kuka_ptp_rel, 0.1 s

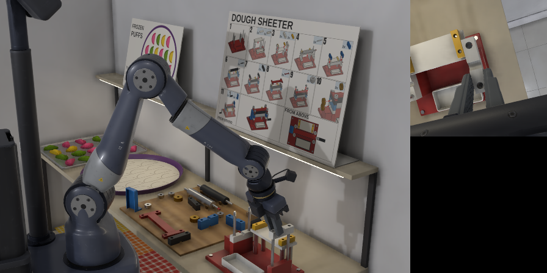R joints 30 32 93 21 40 -54, 511 -196 971, 36 6 -93, 17 -98 0, 17. Torso joints 514. Base. Camera -227 -1352 1669, 40 87 -31, 91 -42 0

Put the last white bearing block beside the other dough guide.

PTP_REL {A1 -0.03, A2 0.32, A3 -0.03, A4 0.12, A5 -0.29, A6 -0.13}
GRIP(9.0)
